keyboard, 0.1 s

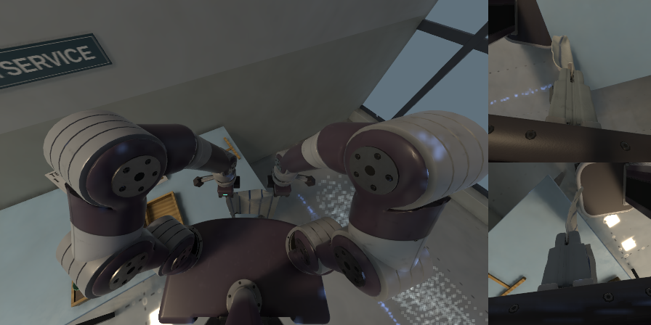R 124 594 247, 0 100 1, 1 1 -100, 2. L -61 597 244, -1 100 0, 0 0 100, 2. Base. Head 0 57. Camera 916, 0 84 54, 100 0 0

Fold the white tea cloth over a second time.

R> x1 L> x2 B -3 -2 1.5
